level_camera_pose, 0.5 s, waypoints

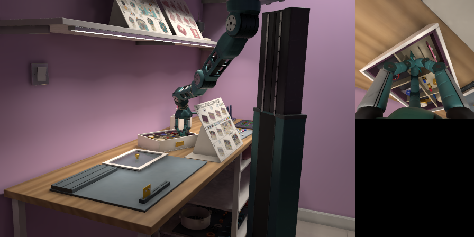R 41 424 1918, 0 100 2, -34 2 -94, 1, tips 0 -8 151, 9 5 153, -7 4 151. Base. Camera 489, 0 17 98, 100 -2 0
R510606730500600502466502406001t500500500i500500500m500500500 B500500500

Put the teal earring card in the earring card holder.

R510606730500600502466502406015t500493501i504502500m493504501
